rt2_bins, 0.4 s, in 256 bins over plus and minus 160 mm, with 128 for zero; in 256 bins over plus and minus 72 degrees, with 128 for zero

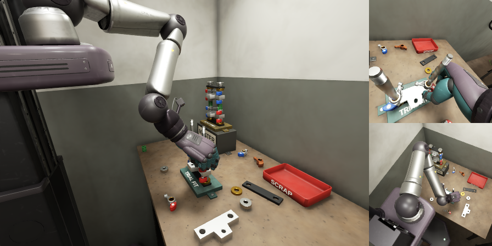R 372 -106 87, 20 23 -95, 72 -70 -2, 22, tips 15 21 124, 15 72 125, 6 45 68, -10 40 60, -22 41 54. Base. Camera 165 -512 372, 33 89 -30, 93 -36 -6

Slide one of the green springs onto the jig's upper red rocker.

0 115 113 133 128 126 133 198 128 129 128 128 128 128 128 127 131 128 128 129 128 128 130 128 128 128
